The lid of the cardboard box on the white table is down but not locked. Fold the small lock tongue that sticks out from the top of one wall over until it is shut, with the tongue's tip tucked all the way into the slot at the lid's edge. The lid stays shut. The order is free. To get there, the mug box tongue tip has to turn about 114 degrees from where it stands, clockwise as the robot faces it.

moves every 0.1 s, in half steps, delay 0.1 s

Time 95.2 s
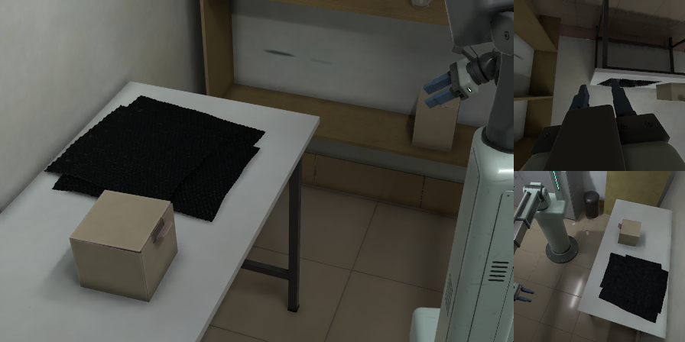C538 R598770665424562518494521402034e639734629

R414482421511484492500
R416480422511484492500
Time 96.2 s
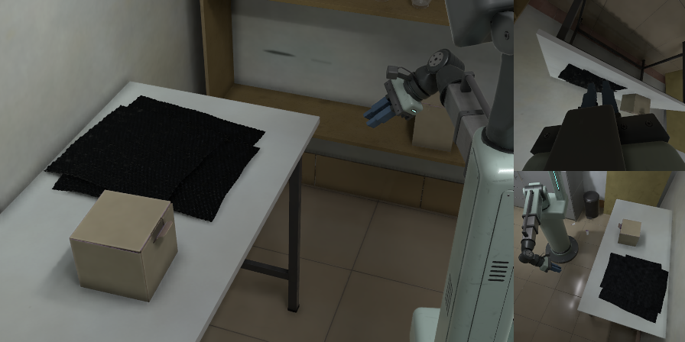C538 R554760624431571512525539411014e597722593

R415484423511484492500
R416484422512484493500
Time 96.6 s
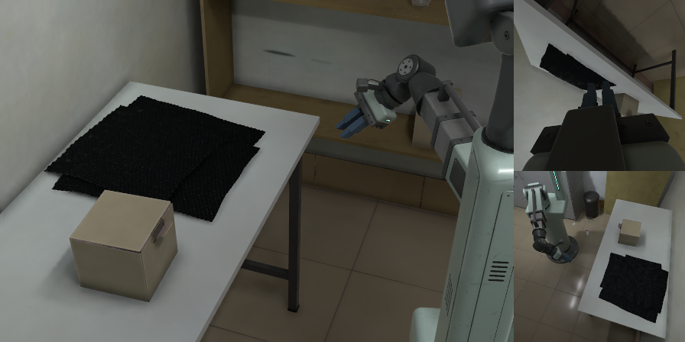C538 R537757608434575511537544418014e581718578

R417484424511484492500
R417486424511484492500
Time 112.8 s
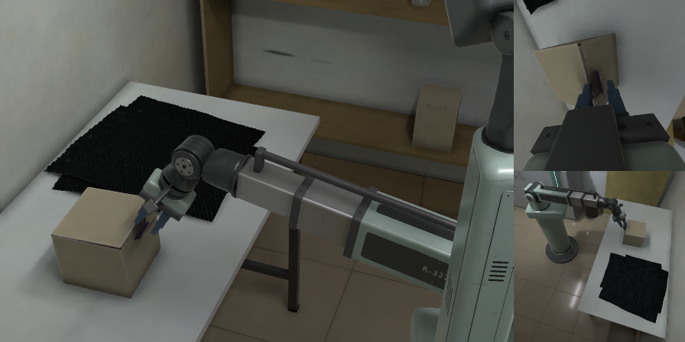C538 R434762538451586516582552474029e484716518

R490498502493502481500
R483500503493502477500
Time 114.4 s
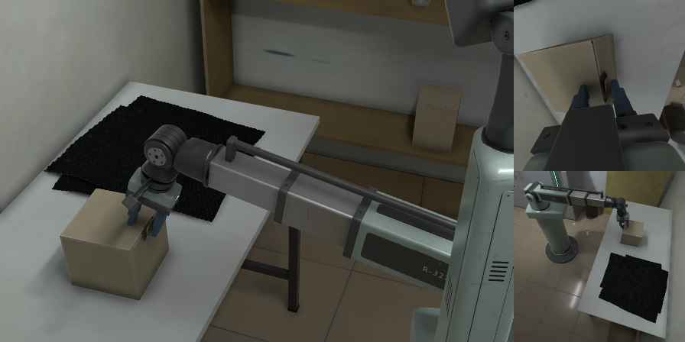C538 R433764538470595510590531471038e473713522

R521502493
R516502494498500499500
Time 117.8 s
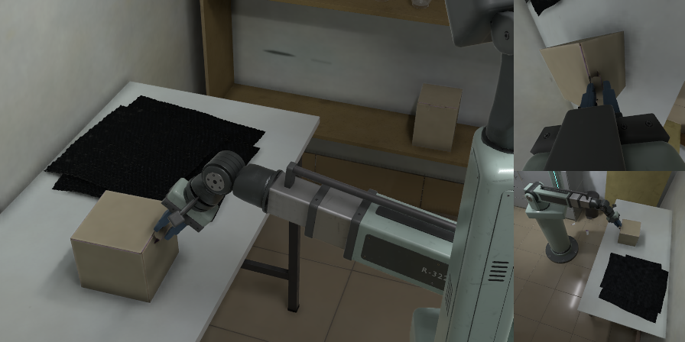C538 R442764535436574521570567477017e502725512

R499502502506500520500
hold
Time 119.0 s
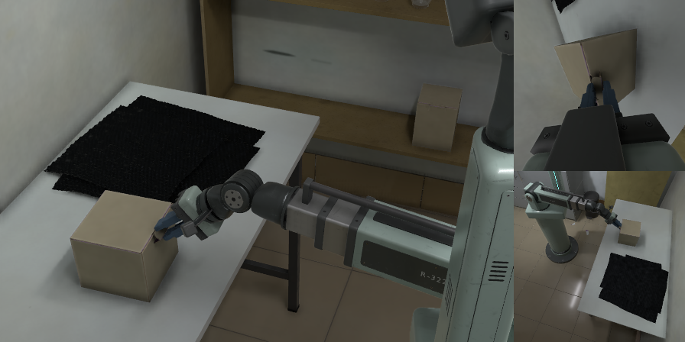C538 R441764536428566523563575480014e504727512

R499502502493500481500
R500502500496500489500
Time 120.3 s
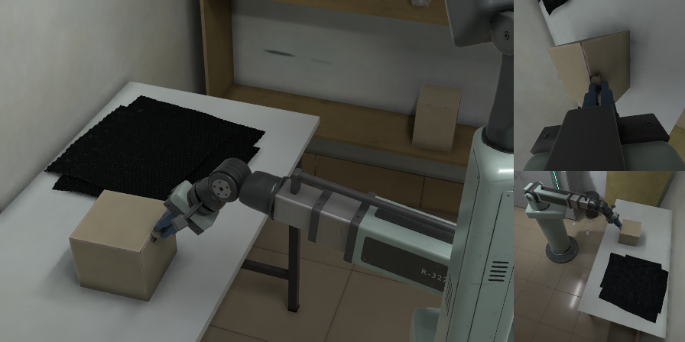C538 R441764536436574521570567478010e500724513

R500498500491500473500
R500498500490500471500
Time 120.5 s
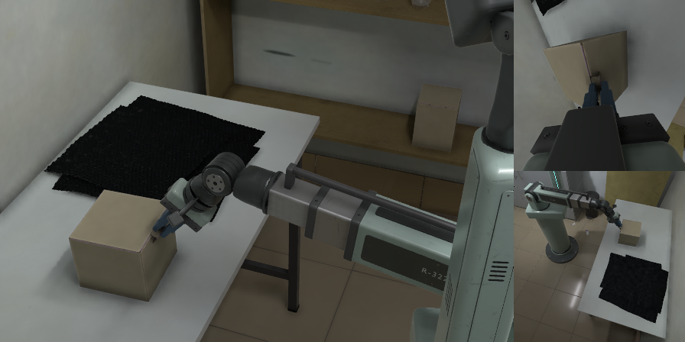C538 R441764536443580518576560476010e496721515

R500498500493500474503
R500498500496500485500
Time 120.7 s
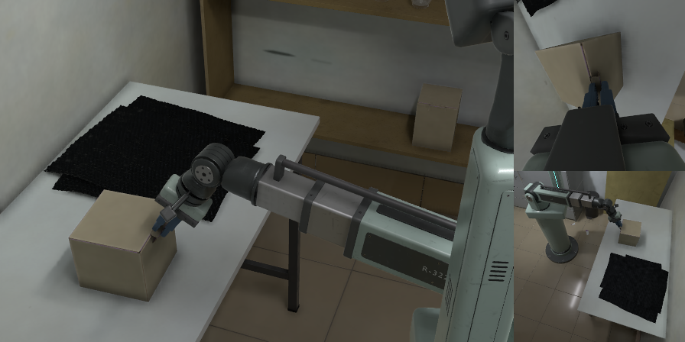C538 R441764536451586516581552474010e491718516

hold
hold
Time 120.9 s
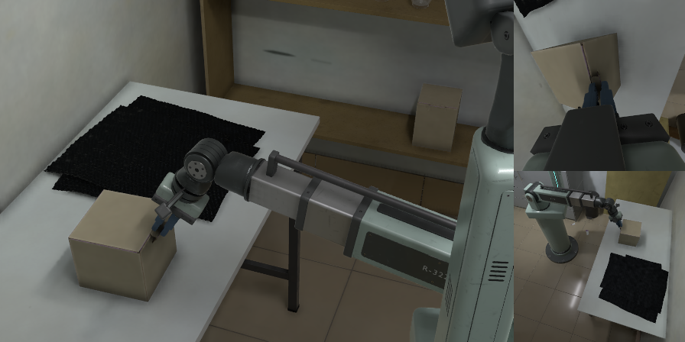C538 R441763536453587515583549473010e490717517

R500500500500500500503
R500500500500500500495
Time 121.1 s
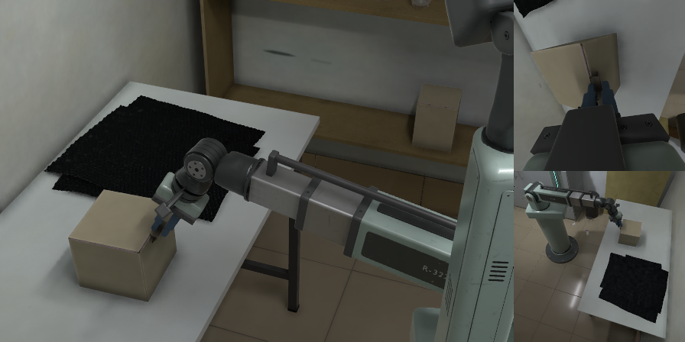C538 R441763536453587515583549473013e490717517

hold
hold
hold
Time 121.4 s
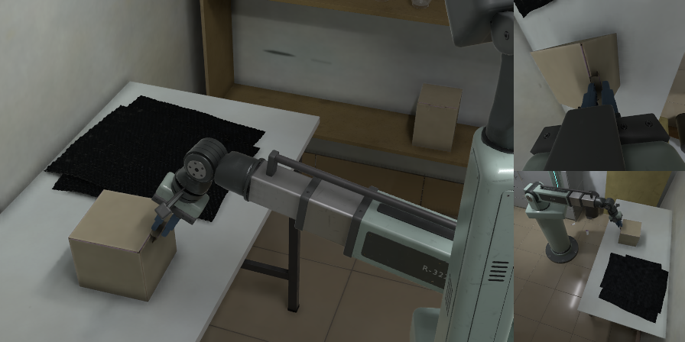C538 R441763536453587515583549473009e490717517

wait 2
R500498500
R501496498500500500523
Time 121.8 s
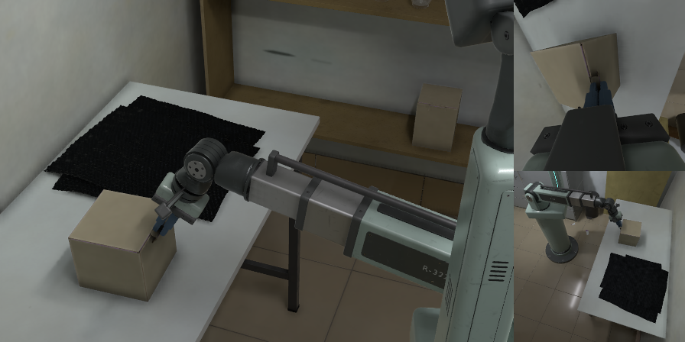C538 R441763536453587515583549473006e490717517

R503494499
R500492500
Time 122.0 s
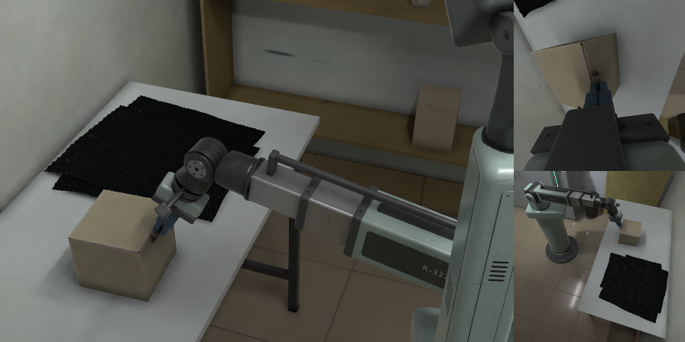C538 R441763536453587515583549473007e490716516

R494494504501500503500
R488496503502500505500
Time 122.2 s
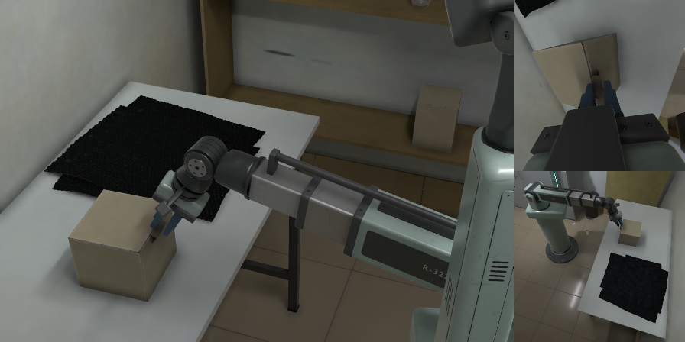C538 R441762536453587515583550474028e490716517

hold
R497500501
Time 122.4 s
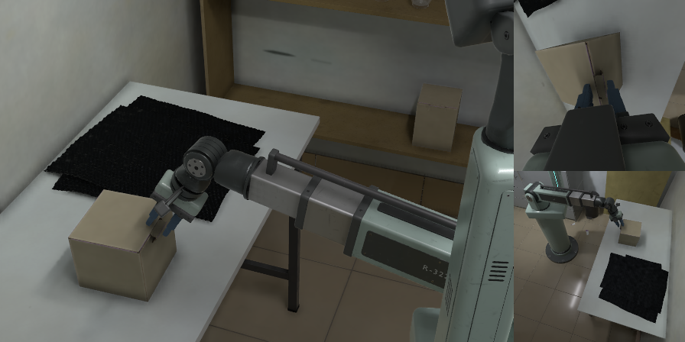C538 R440762536451586516582551474029e490716516

hold
hold
hold
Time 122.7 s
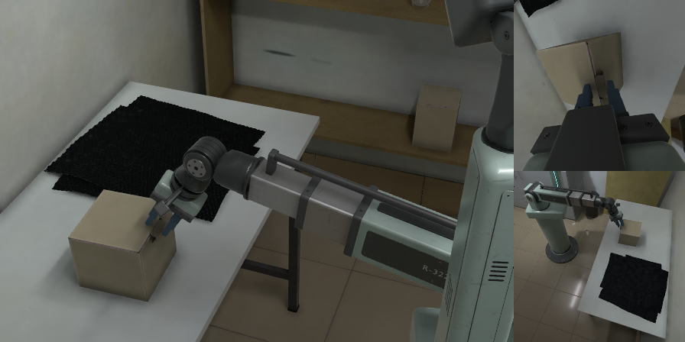C538 R440762537451586516582551474029e490716517

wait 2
R497504501499500497500
R496510500
R496512500499500497500
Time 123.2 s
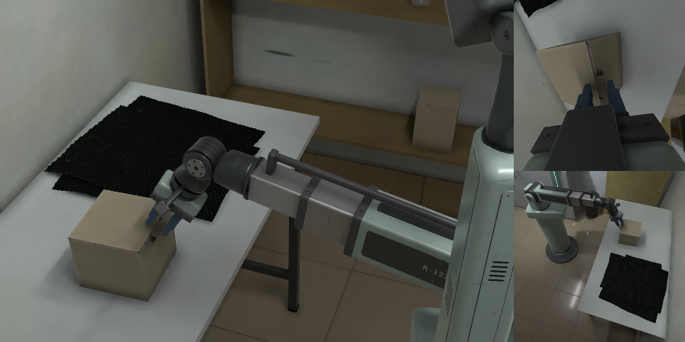C538 R439762537452586516582550474029e489717517

R497510501498500499496
R497504501
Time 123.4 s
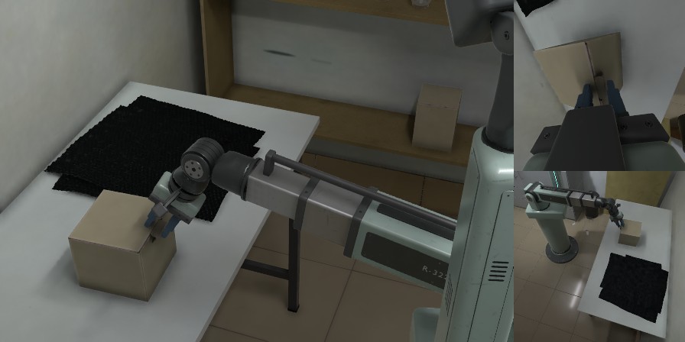C538 R439763537452587516582550474029e489717517

R497500501500500500491
R496498500
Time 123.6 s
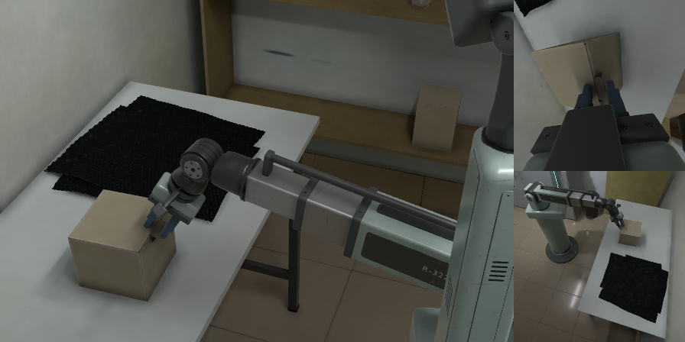C538 R438764537452587515582550473026e488717517

R495502502500500500495
R495500502
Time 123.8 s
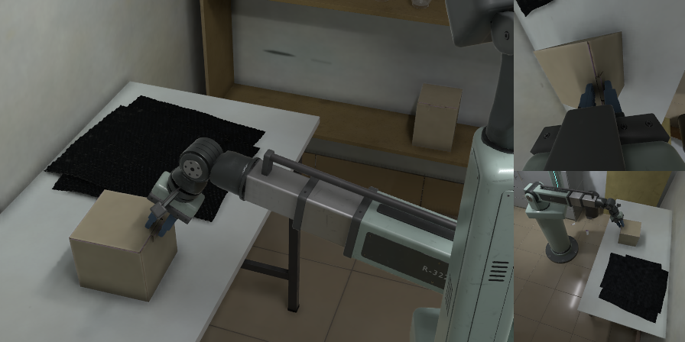C538 R438763537452587515582550473018e488717517

R496502503501500498496
R497500501
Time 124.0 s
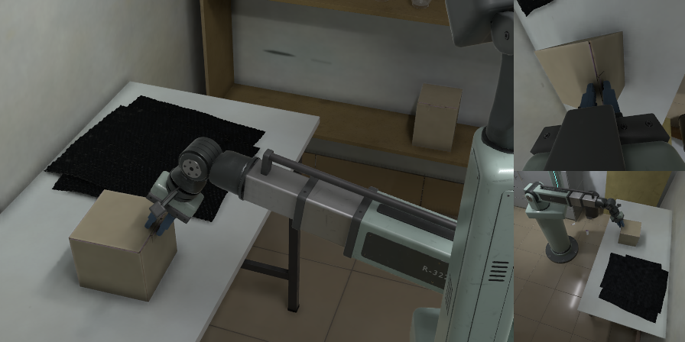C538 R438763537452586515582550473015e487717517

R497502501
hold
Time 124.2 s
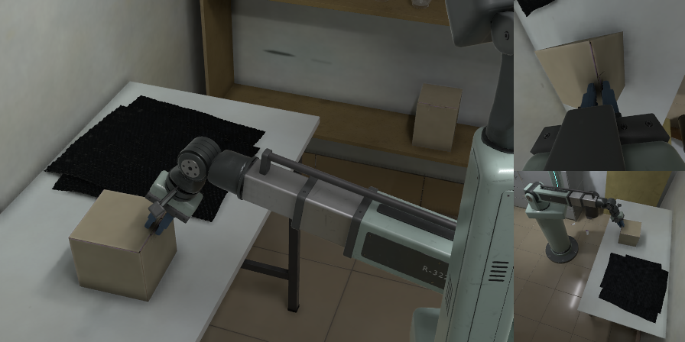C538 R437763537453587516583550474015e487717517

hold
hold
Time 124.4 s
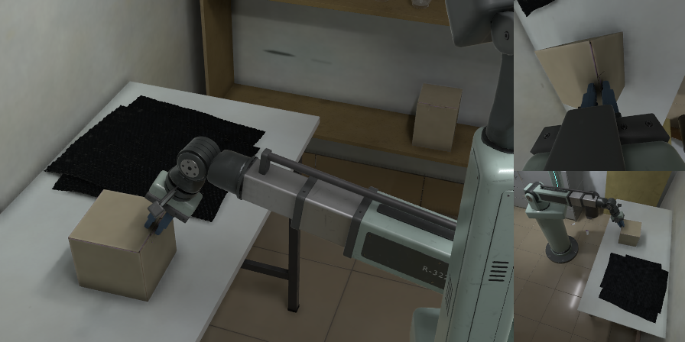C538 R437763537453587516583550474014e487717518

R500500500500500500540
R503498499500500500540
R505492498500500500540
R511482496498500499540
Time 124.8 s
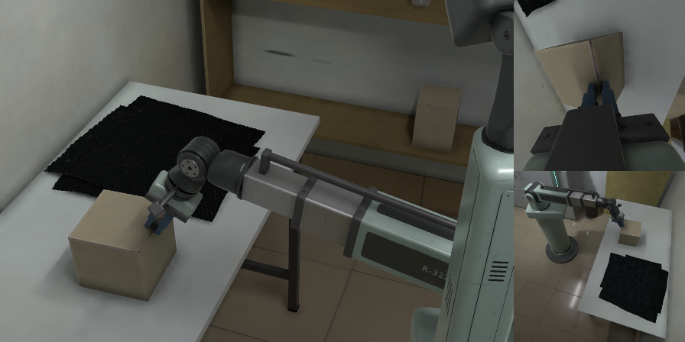C538 R437763537453587516583550474013e487716517

R519466493499500497540
R529452492498500495540
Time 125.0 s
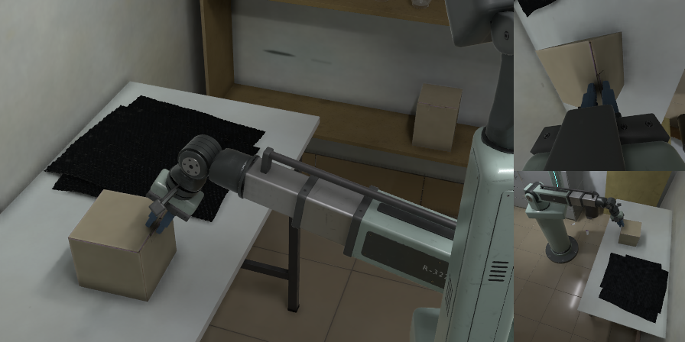C538 R439760537453587515583549473024e489713517

R537442489497500492532
R539440488497500492500
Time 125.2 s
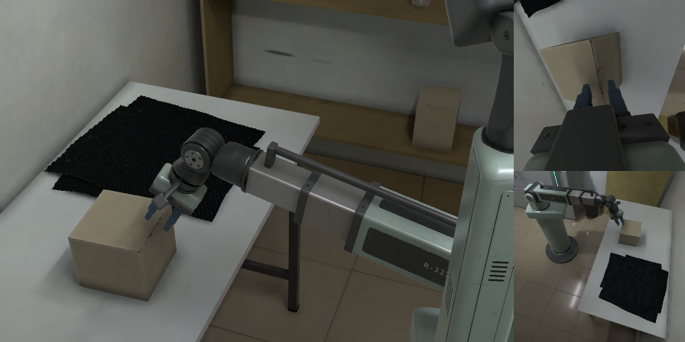C538 R442755536455588515584547473042e491707516

R535446488499500493500
R527458491498500495500
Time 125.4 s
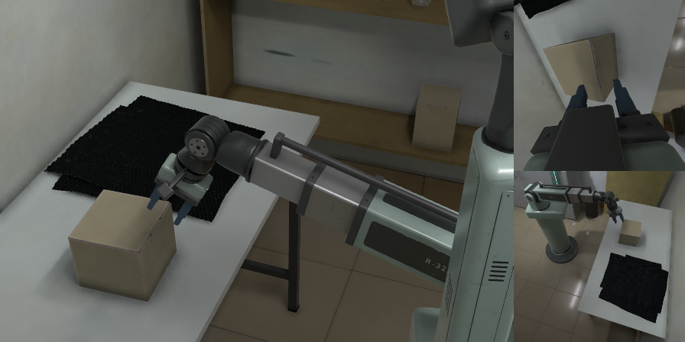C538 R445750535457589514585545473055e492704516

R516470494497500496500
R510484498499500497500
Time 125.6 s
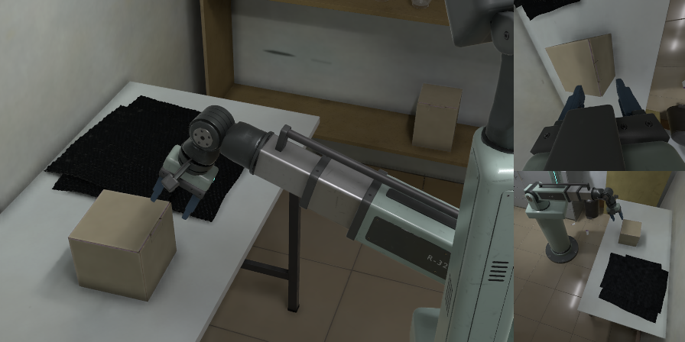C538 R449745533459590513586543472060e494699515

R504492500
hold
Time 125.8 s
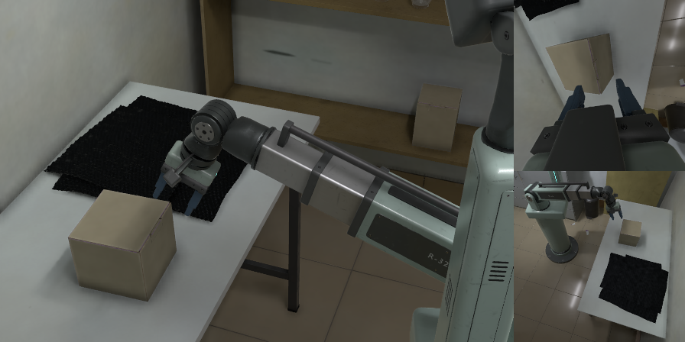C538 R450743533460591513586542472060e495698515

R500500500
hold
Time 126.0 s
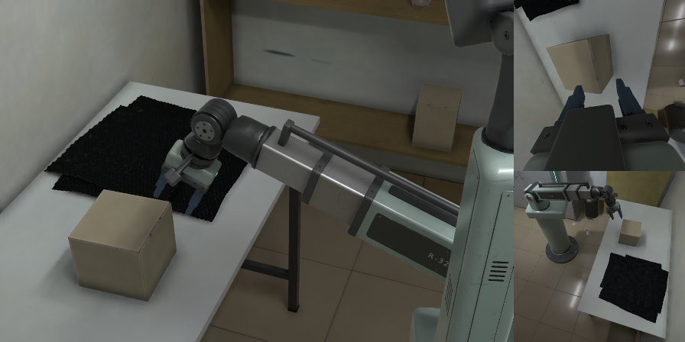C538 R450743533460591513586542472060e495698515

hold
hold
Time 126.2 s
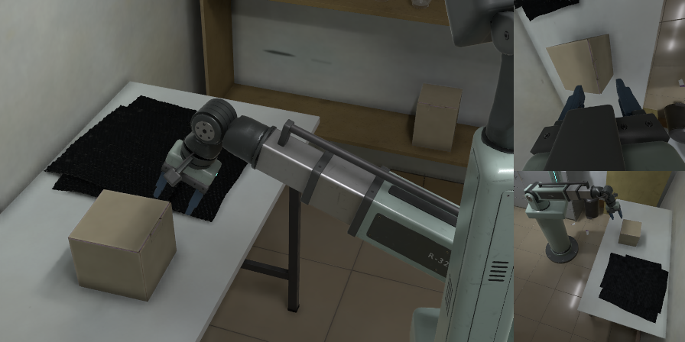C538 R450743533460591513586542472060e495698515

hold
hold
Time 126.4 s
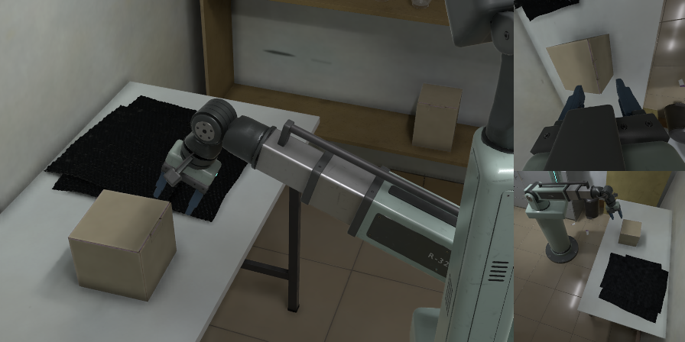C538 R450743533460591513586542472060e495698515

hold
hold
